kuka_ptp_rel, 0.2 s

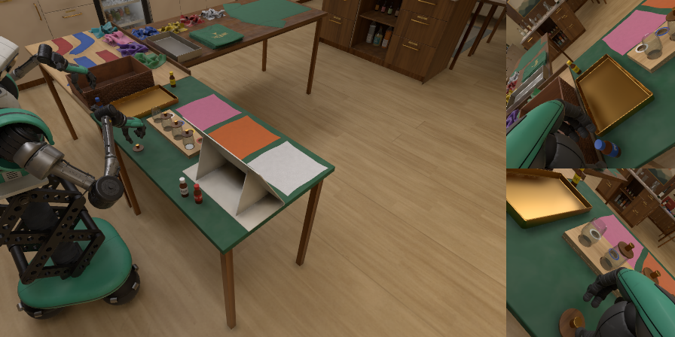R joints 41 40 -45 129 30 -88 44, 446 -84 885, -1 0 -100, 96 27 -1, 35, tips 15 22 124, 24 72 125, 6 72 126, -10 40 66, -21 39 59. L joints 15 62 8 142 56 -95 41, 404 271 992, 0 1 -100, -100 0 0, 41, tips 15 -19 124, 21 -75 125, 4 -75 125, -12 -76 122, -27 -78 110. Torso joints 232. Base. Camera 67 -1270 1792, 49 53 -69, 75 -67 2

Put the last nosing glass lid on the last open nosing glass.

R: PTP_REL {A1 -1.12, A2 0.61, A3 -0.28, A4 -0.43, A5 -0.76, A6 1.60, A7 -0.15}
L: GRIP(41.6)
